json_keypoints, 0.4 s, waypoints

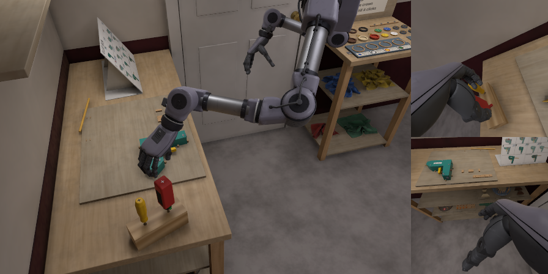R 222 -65 1049, -37 44 -82, 92 6 -39, 96, tips 15 -12 123, 26 105 124, 5 106 125, -16 106 122, -40 102 103. L 461 636 1108, 0 -1 -100, -63 -78 0, 58, tips 15 -11 124, 24 -83 125, 5 -84 125, -14 -84 121, -36 -84 109. Base. Camera 133 1263 1846, 19 -71 -68, -97 -23 -4
{"right": {"points": [266.6, -116.9, 1147.7, 168.7, -67.9, 1071.7, 275.5, -61.2, 1026.9], "thumb": [15.0, -12.1, 123.1], "index": [25.9, 105.4, 124.4], "middle": [5.0, 106.3, 125.3], "ring": [-16.1, 106.2, 121.7], "little": [-39.7, 102.0, 103.2]}, "left": {"points": [461.0, 636.9, 1228.2, 436.9, 605.9, 1108.3, 485.5, 666.5, 1108.1], "thumb": [15.2, -10.6, 124.4], "index": [23.8, -83.1, 125.5], "middle": [5.0, -83.5, 125.1], "ring": [-14.1, -83.9, 121.4], "little": [-35.7, -83.5, 109.3]}, "base": [0.0, 0.0, 0.000]}

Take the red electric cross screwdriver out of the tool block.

{"right": {"points": [267.0, -116.5, 1147.9, 169.1, -67.6, 1071.8, 275.9, -60.9, 1027.1]}, "left": {"points": [429.3, 689.6, 1228.9, 407.7, 657.0, 1109.1, 451.3, 720.8, 1108.8], "thumb": [15.4, -10.2, 124.4], "index": [23.9, -83.0, 125.5], "middle": [5.0, -83.5, 125.0], "ring": [-14.4, -83.8, 121.4], "little": [-35.7, -84.5, 109.2]}, "base": [0.4, 0.1, 0.000]}
